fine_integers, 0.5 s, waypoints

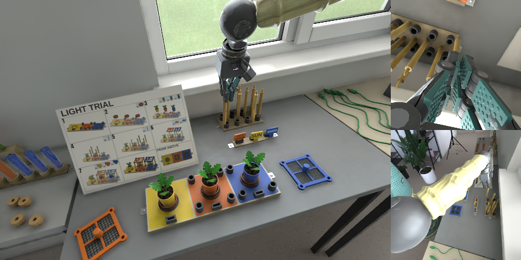R 864 -201 189, 23 -11 -97, 43 90 0, 4. Base. Camera 491 210 517, 61 -44 -66, -64 -77 -8
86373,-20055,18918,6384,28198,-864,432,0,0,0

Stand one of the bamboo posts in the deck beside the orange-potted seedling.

79358,-2592,19788,6372,28193,-932,0,-2,0,-5
